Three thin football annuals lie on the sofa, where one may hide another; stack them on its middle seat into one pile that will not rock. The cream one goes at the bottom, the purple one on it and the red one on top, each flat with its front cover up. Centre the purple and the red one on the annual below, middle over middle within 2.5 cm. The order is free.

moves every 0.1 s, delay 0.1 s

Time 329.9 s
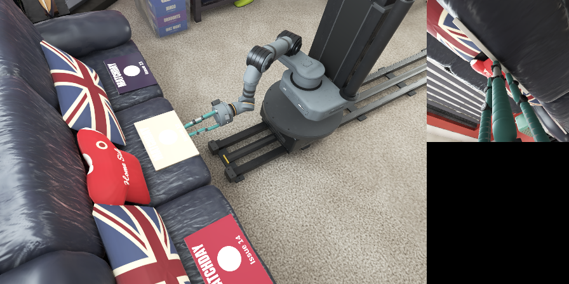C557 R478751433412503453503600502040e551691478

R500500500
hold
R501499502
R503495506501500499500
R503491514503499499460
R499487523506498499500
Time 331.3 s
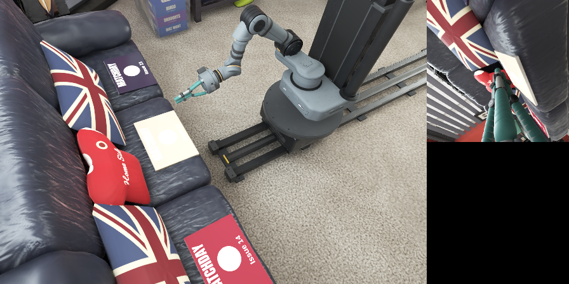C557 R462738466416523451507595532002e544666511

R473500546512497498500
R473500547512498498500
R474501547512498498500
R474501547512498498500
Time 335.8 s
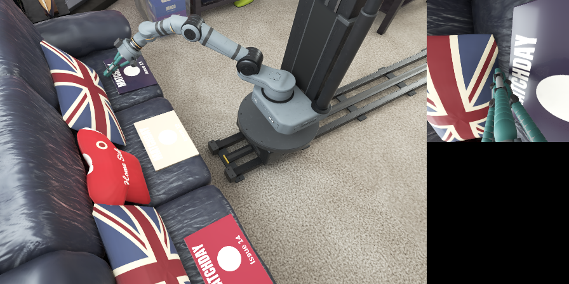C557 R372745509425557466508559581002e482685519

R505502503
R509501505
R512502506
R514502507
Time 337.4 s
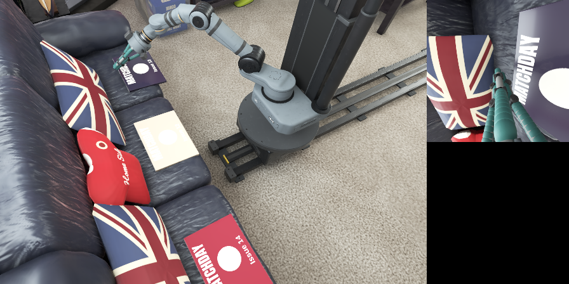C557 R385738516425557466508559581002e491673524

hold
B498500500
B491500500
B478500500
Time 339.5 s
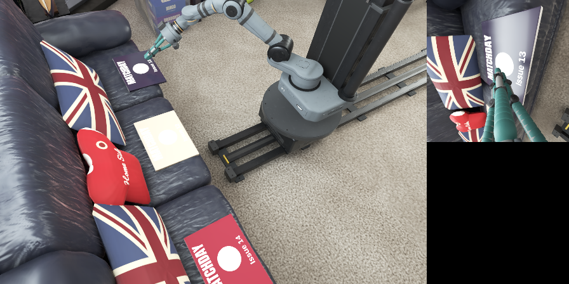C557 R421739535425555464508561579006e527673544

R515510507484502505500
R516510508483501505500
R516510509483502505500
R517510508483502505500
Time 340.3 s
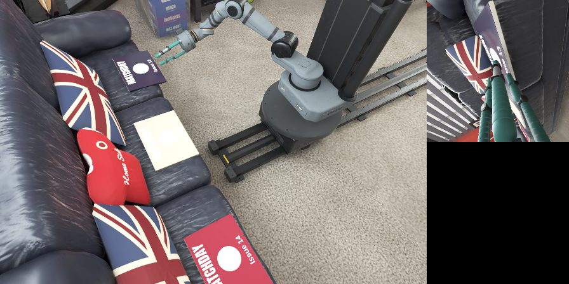C557 R434747541416523450501591541042e530685561

R505514503483502505500
R500515501483502505500
R498517499484502505500
R498516498485502504500
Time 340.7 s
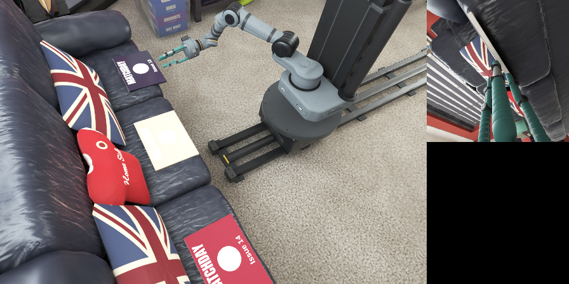C557 R437753543414503450495599515042e528700566

R496512498488501503500
R494508497491501503500
R490504494
R486500492
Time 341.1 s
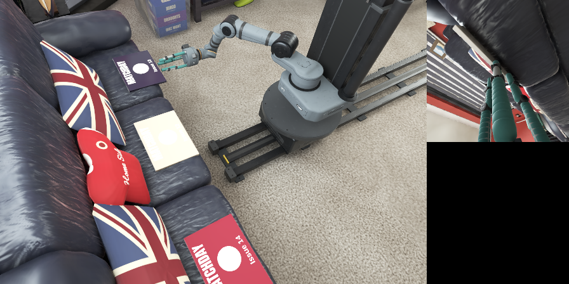C557 R435758542413490452490599497042e525715564

R484497491
R485499493
R487499493
R489499494
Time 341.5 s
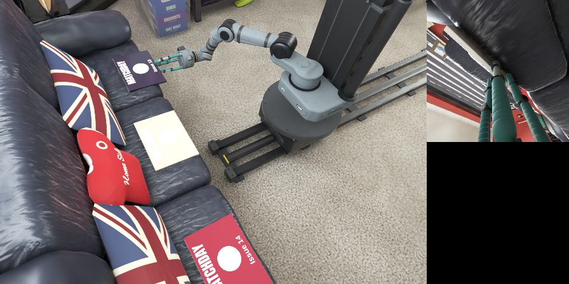C557 R428758539413489452489599496042e523717560

R493499497
R498499499
hold
R500500500499500500460
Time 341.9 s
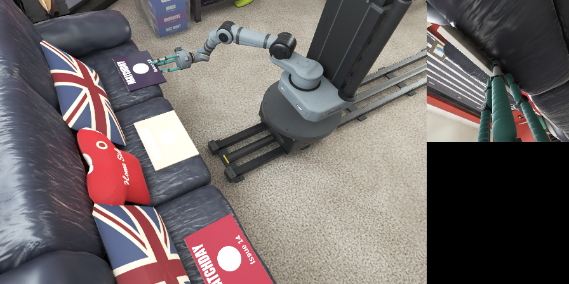C557 R425757537413489452490599496042e521718558

R500500500499500500460
R500500500500500500460
R500500500500500500463
hold
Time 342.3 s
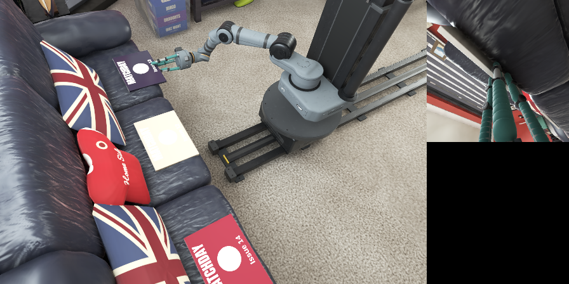C557 R425757537413489452490599495030e521718558

hold
hold
hold
hold
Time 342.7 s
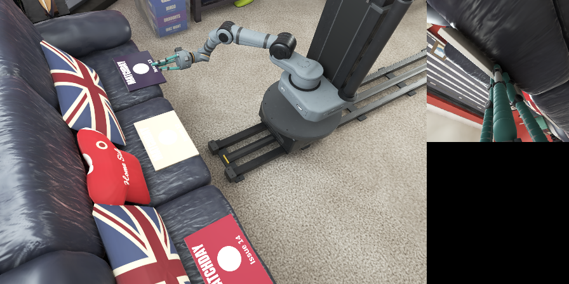C557 R425758537413489452490599495021e521718558

hold
hold
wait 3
R500499499
hold
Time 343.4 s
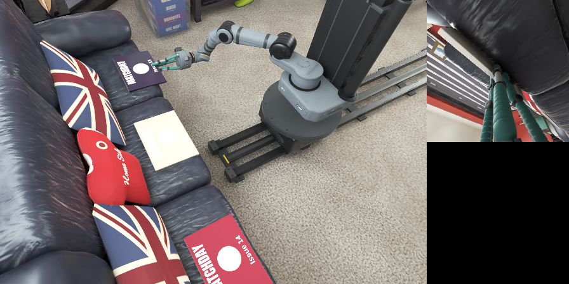C557 R425757537413489452490599495020e521718558

hold
hold
R500493499
R501486496
R504474492
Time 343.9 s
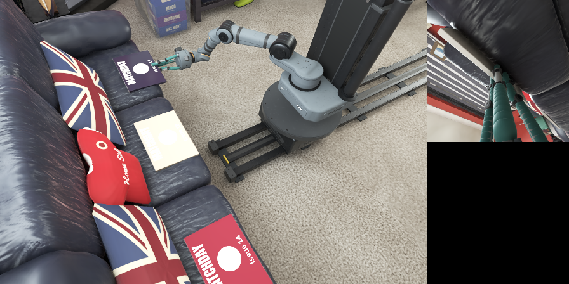C557 R425756537413490453491599495020e521714558

R507469487
R512475476
R518486466
R522494458
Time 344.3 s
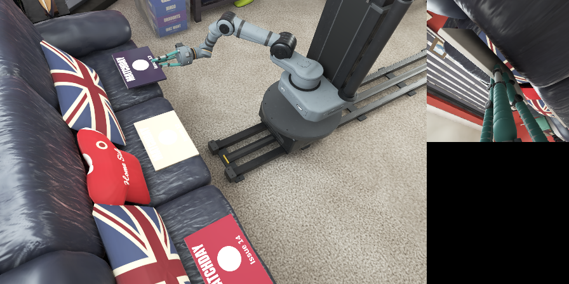C557 R430746529412490453491600496020e521700553

R523497454
R524499452
R524499452499499501500
R524499452e497498465
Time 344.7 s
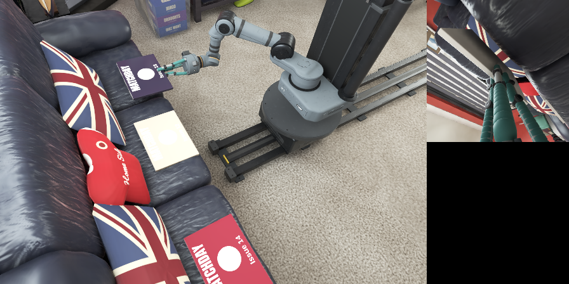C557 R439745512412490454491599496020e519695543

R525500450e498501461
R525500452e496501459
R524500451
R524498452499498501500
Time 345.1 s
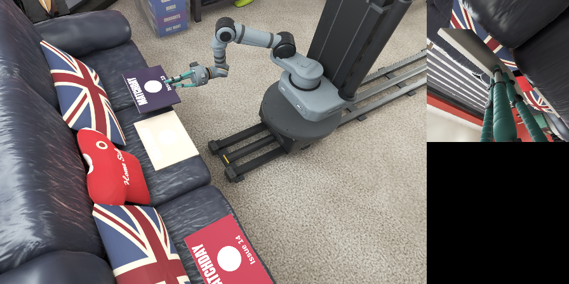C557 R452745489412490454491600496020e517693521

R524500452
R524499451499499501500e520501448
R524499452e530500450
R525498452499499501500
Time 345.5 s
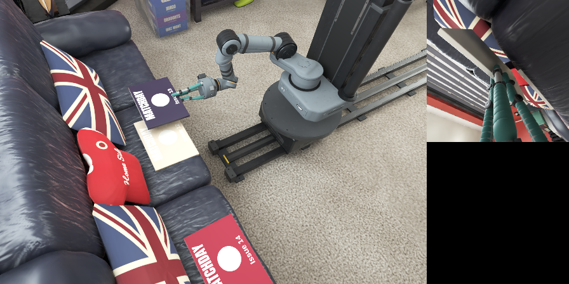C557 R461745471412491454492600496020e522693504

R525499452
R525500451
R524501454
R521508460499498501500
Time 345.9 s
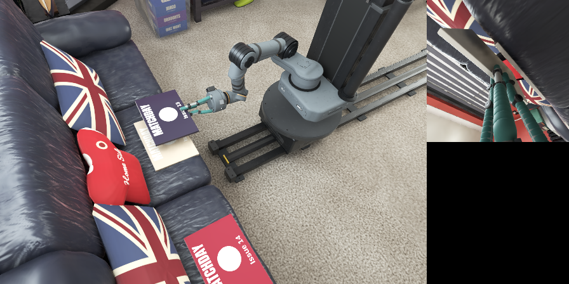C557 R472745450412491454492600495020e535693482

R517514467
R511515479
R507511487
R502506495
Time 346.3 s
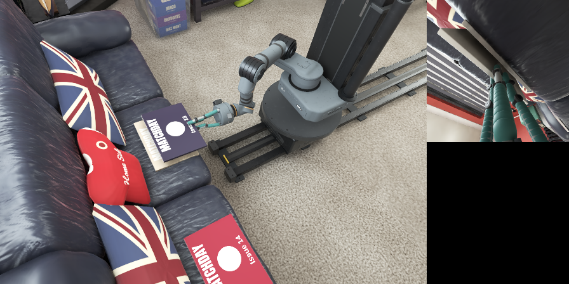C557 R480750436412490453491599495020e544699470

R501501498
hold
hold
R500499500499501501500
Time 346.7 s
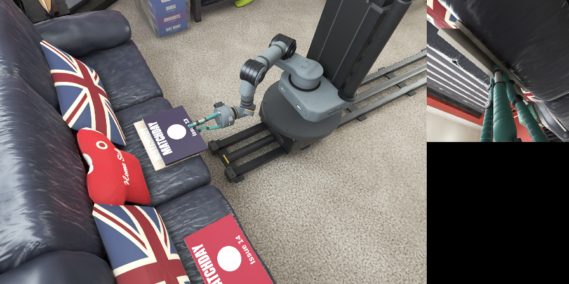C557 R481752434412491453492600495020e544700469

hold
R500500499
R500502499
R500504499
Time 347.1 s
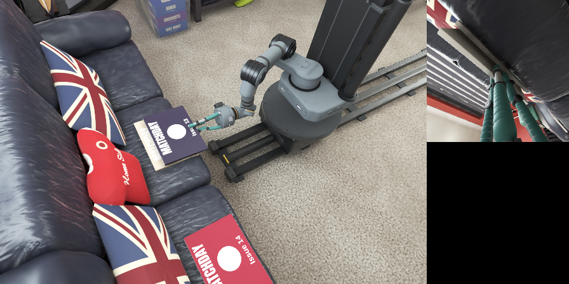C557 R480752434412490454492600495020e545701468

R501505499
R501505500500500500516
hold
hold
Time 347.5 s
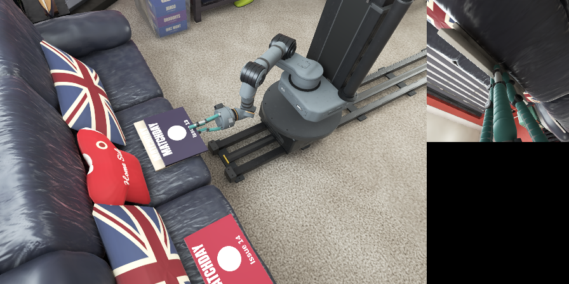C557 R481754434412490454491600495021e545702468

hold
hold
hold
R502500502
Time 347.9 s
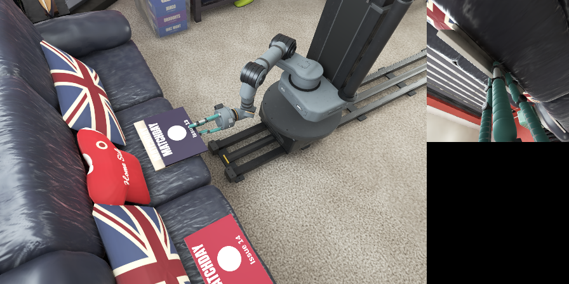C557 R481754434412490454492600495036e545703468

R507501504
R513502507e508502498
R519502510e513502501
R518500509501500499504e515497502
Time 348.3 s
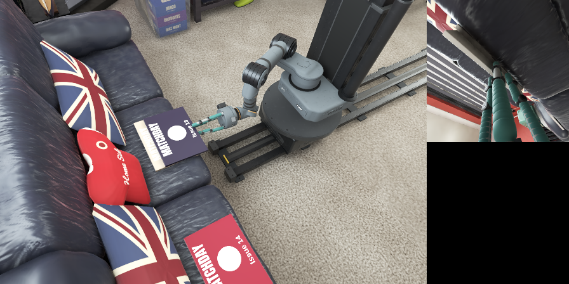C557 R486755437412491453492600495036e549703468

R511496506502500497500
R504492502502500494500
R500490500503500493500
R496492498503500495500
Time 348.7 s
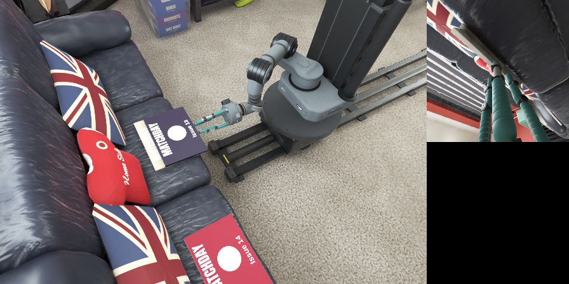C557 R489752439412499453500600498040e551694468

R491495495502500497500
R487497493
R485497492
R484498491
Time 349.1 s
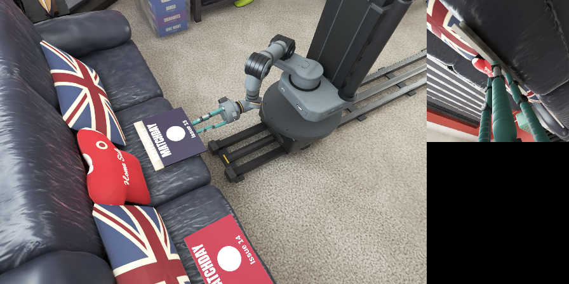C557 R485751436412503453503600500040e548690467

R484498492
R486498493
R488499494
R492499495
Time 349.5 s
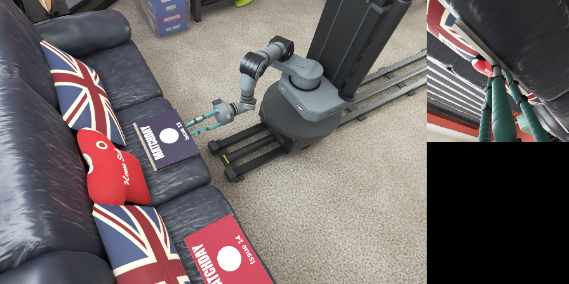C557 R479750433412502453502600500040e543689467

R496499498
hold
hold
R500500500
R503498500
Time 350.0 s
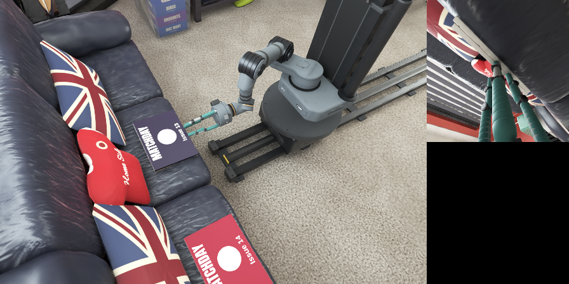C557 R477750432412502453503600500040e542689467

R508495499501500499500
R514491494502499497460
R520489485502499496500
R523488474503498495500
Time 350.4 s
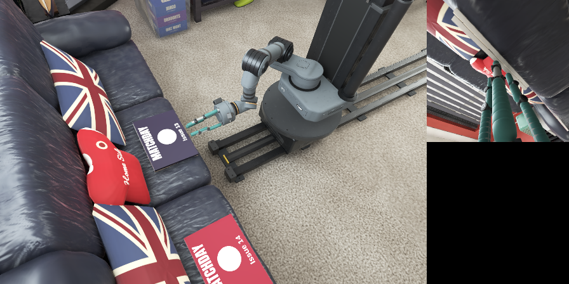C557 R482747430412506452505600502040e545685466

R523488463504498494500
R523489456504498493500
R524491454504498493500
R525493453504497493500
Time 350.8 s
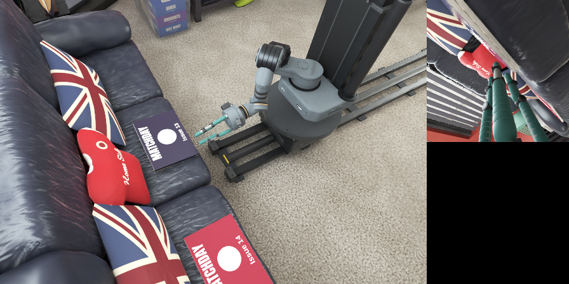C557 R492742414415517450515599508030e555672458

R525494453504497493500
R525496454503498494500
R526499454503498494500
R526500454503497494500
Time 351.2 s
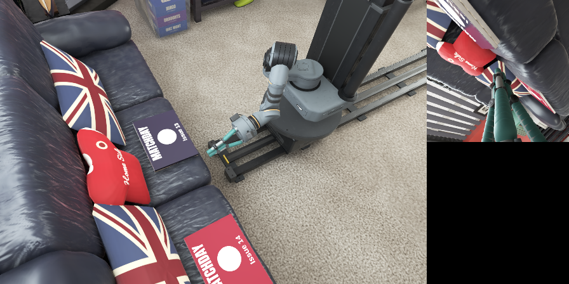C557 R503740393419528449524596514002e565664451

R526500454503497494500
R526500454504498495500
R526500454504498495500
R526501454503497494500
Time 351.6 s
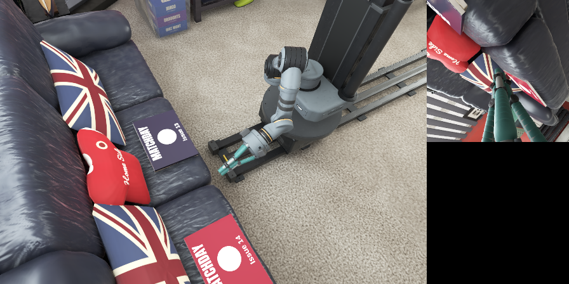C557 R515740373423538448532593520002e572662443

R526501454503497494500
R526500454503497495500
R526500455503498495500
R526500455503498494500
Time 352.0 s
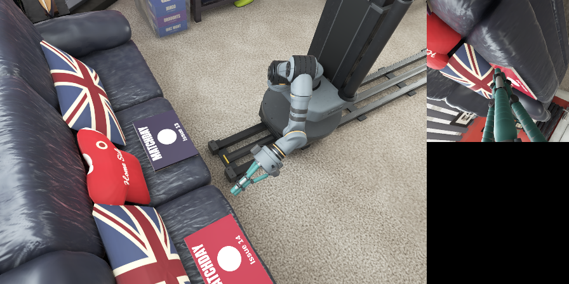C557 R526740352429547448539588526002e578662432

R527500454503497494500
R526500454503497495500
R526500454503497495500
R525500457502497495500
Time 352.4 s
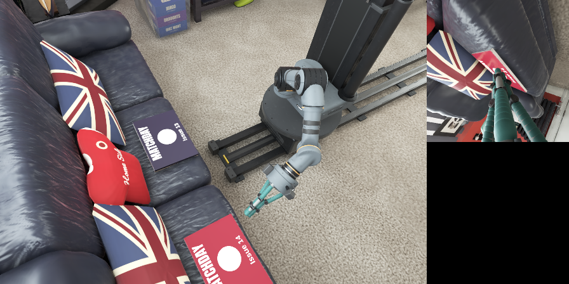C557 R538741332435556448546583532002e585665420

R523500460502498496500
R518500468502498497500
R512500478501498498500
R505500489500499499500
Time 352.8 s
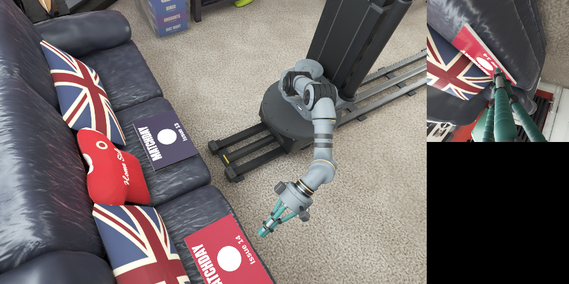C557 R548741315441562449550578537002e592672407

hold
R500500499
hold
hold
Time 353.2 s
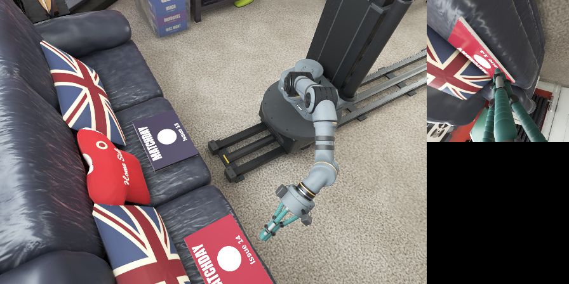C557 R549741314441562448550578537002e593672407

B504500500
B514500500
B528500500
B541500500
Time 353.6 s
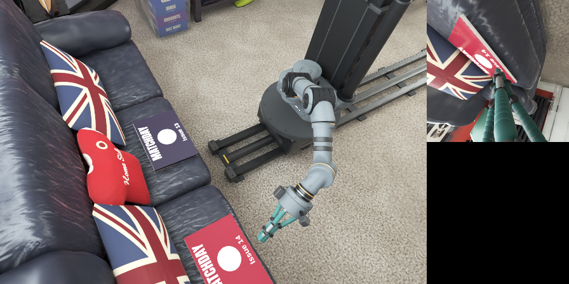C557 R545741312441562448550578537002e591672405

B551500500
B557500500
B559500500
B558500500
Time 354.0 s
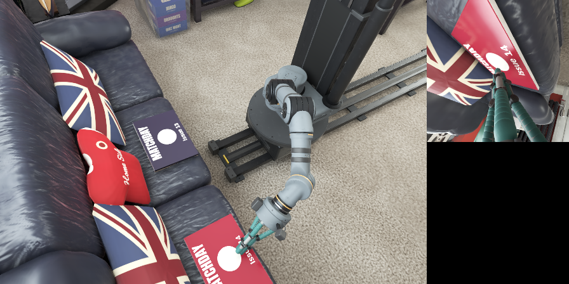C557 R525741301441562448550578537002e572672395

R500500500 B553500500
B545500500
R500499500500500500500 B533500500
B520500500
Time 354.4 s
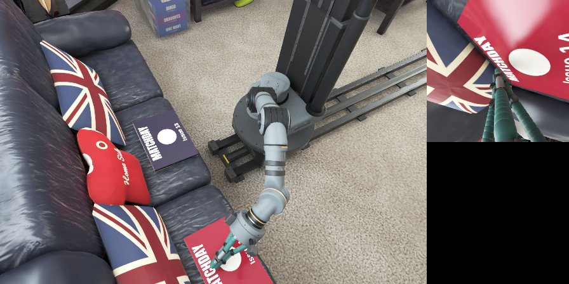C557 R505741291441562449551578537002e551672384

R501499500
hold
hold
hold
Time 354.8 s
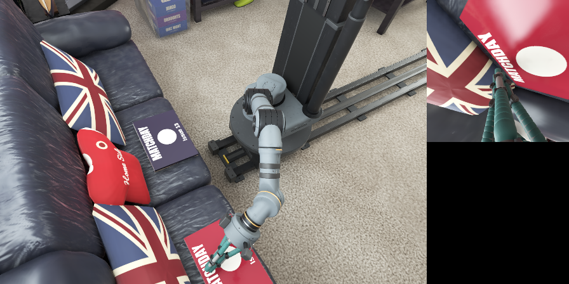C557 R503741289441562448550578537002e546672382

hold
R496501498
R491503496
R484505493
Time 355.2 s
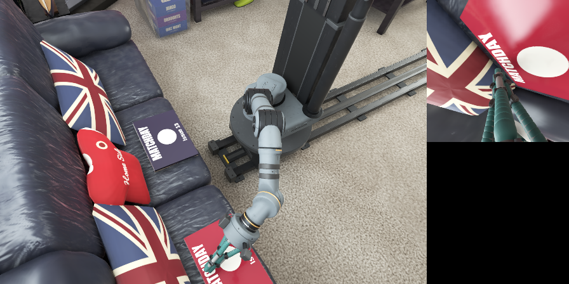C557 R501741289441563449551578537002e546673382

R480505490501500500500
R482507491
R488508494
R493509497
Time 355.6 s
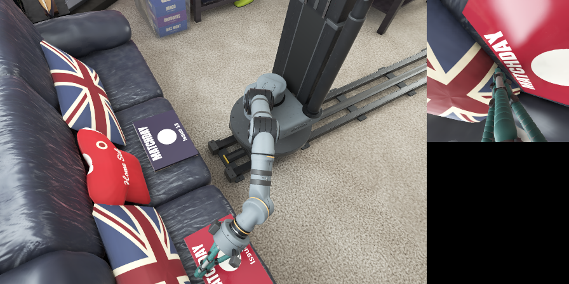C557 R494744285441563450551577538002e543678378

R497510499
R500509500
R501508500
R503504501
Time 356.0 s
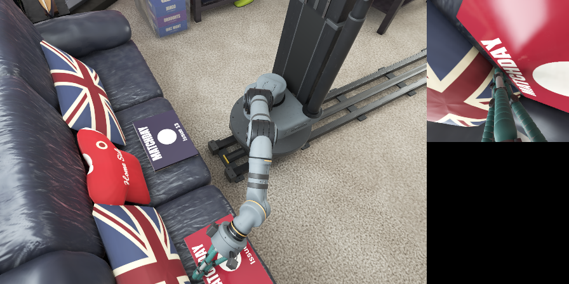C557 R493748285441563449551578538002e542680377

R506503503
R511503506
R514504508
R517504509
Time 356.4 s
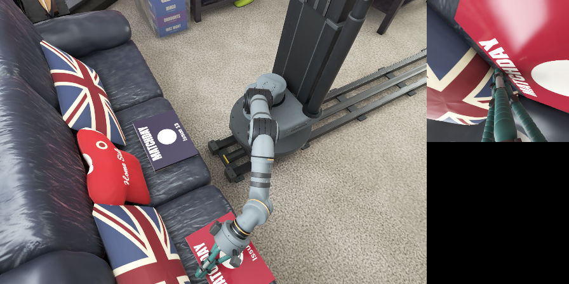C557 R496748287441562449550578537002e543678378

R518504510
R517504510
R516504509
R513504507
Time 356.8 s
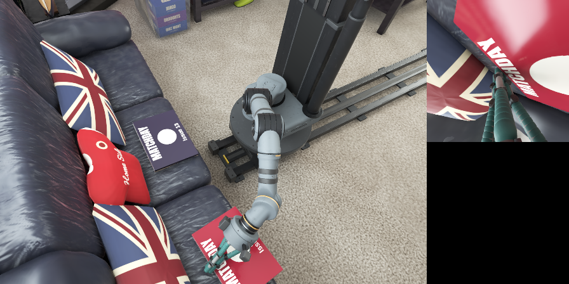C557 R503748290441562449550578537002e546676380

R509503504
R504497502
R502490501
R502482501
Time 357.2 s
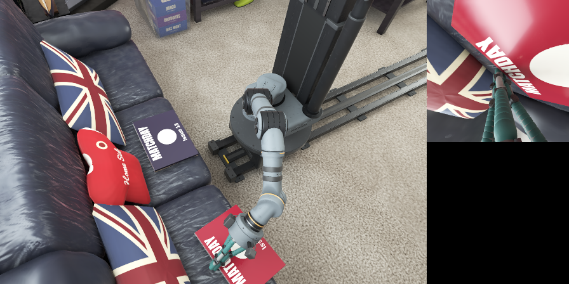C557 R506747292441563449551578538002e548674381

R503477502
R503485502
hold
hold
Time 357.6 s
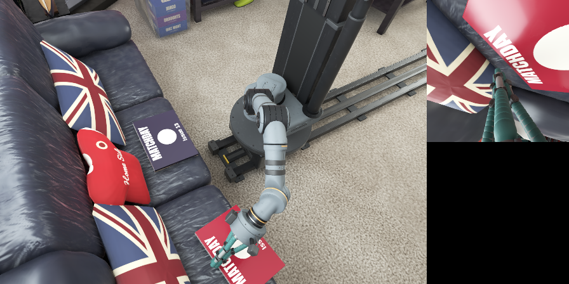C557 R507740292441563449551577538002e549670384

hold
hold
R500500500
hold
R501499500
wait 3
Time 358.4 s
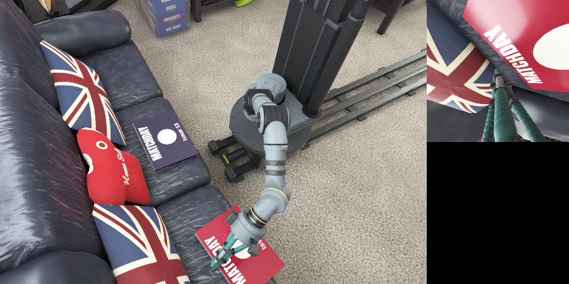C557 R507740292441563449551578538002e550670384

B496500500
B487500500
B473500500
B460500500
